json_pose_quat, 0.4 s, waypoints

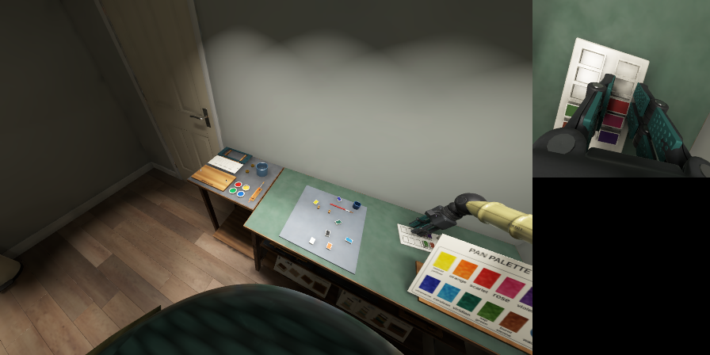R 822 -481 48, -1 28 -96, 100 3 0, 29. Camera 127 30 824, 67 27 -69, 38 -93 0
{"arm": {"position": [0.822, -0.481, 0.048], "rotation": [0.102, -0.688, -0.712, -0.098], "gripper": 0.029}}

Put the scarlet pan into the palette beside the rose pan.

{"arm": {"position": [0.822, -0.481, 0.041], "gripper": 0.023}}
